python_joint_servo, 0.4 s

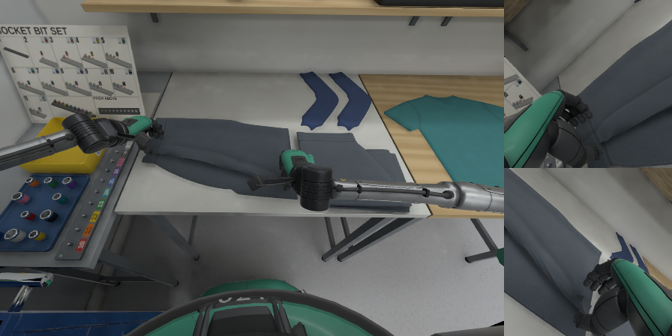R joints 55 55 -86 132 7 -80 90, 410 -128 850, 16 -1 -99, 98 -9 16, 44, tips 15 18 124, 21 76 126, 4 77 125, -13 77 122, -28 79 109. L joints 71 64 -90 100 41 -32 47, 561 250 852, 16 -4 -99, -95 25 -17, 44, tips 15 -18 124, 21 -76 125, 4 -76 125, -13 -77 122, -28 -79 109. Torso joints 281. Base. Head -5 50. Camera 113 -7 1325, 57 -6 -82, -9 -100 1
right.servo_j([0.952, 0.960, -1.500, 2.295, 0.115, -1.401, 1.566])
right.gripper.move(0.044)
right.move_thumb(0.015, 0.018, 0.124)
right.move_index(0.021, 0.076, 0.126)
right.move_middle(0.004, 0.077, 0.125)
right.move_ring(-0.013, 0.077, 0.122)
right.move_little(-0.028, 0.079, 0.109)
left.servo_j([1.242, 1.117, -1.568, 1.754, 0.717, -0.556, 0.826])
left.gripper.move(0.044)
left.move_thumb(0.015, -0.018, 0.124)
left.move_index(0.021, -0.076, 0.125)
left.move_middle(0.004, -0.076, 0.125)
left.move_ring(-0.013, -0.077, 0.122)
left.move_little(-0.028, -0.079, 0.109)
torso.move(0.281)
base.move(0.000, 0.000, 0.000)
head.move(-0.088, 0.871)

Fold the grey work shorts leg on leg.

right.servo_j([1.023, 0.818, -1.418, 2.149, 0.368, -1.464, 1.504])
left.servo_j([1.342, 1.001, -1.599, 1.674, 0.970, -0.709, 0.633])
